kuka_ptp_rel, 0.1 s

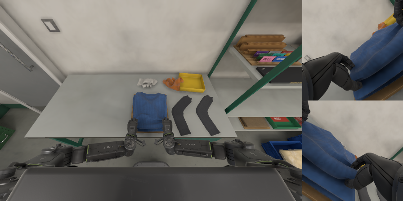R joints 25 33 -92 97 -46 -72 109, 412 -93 209, 50 0 -87, 87 0 50, 30, tips 13 18 104, 17 60 105, 4 62 104, -10 55 102, -24 57 92. L joints 21 36 -88 99 -48 -70 108, 404 107 211, 49 0 -87, -87 0 -49, 45, tips 12 -11 105, 17 -68 105, 4 -68 105, -11 -68 102, -23 -70 92. Torso joints 884. Base. Head 0 54. Camera 124 0 906, 58 0 -81, 0 -100 0

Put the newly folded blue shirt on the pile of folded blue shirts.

R: PTP_REL {A1 -0.74, A2 0.43, A3 1.66, A4 1.22, A5 2.10, A6 0.83, A7 -2.25}
R: GRIP(29.5)
L: PTP_REL {A1 0.33, A2 0.47, A3 0.31, A4 1.32, A5 2.94, A6 0.26, A7 -1.77}
L: GRIP(48.6)
